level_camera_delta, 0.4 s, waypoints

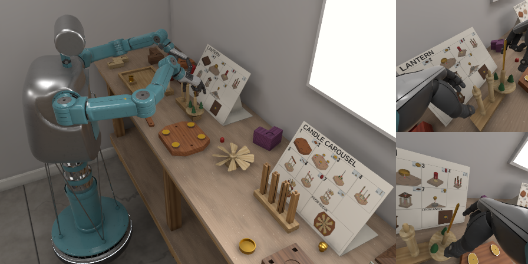R -16 906 1589, 7 93 37, 98 0 -20, 60, tips 15 -3 124, 15 100 125, 6 43 75. L -84 900 1772, 5 93 -37, -99 0 -13, 47, tips 15 -15 125, 21 -78 125, 4 -77 126. Base. Camera 1084, 0 59 81, 100 0 0

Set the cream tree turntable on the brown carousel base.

R503537514500501500470t500522500i500479500m500500500 L500500500500500500501t500500500i500500500
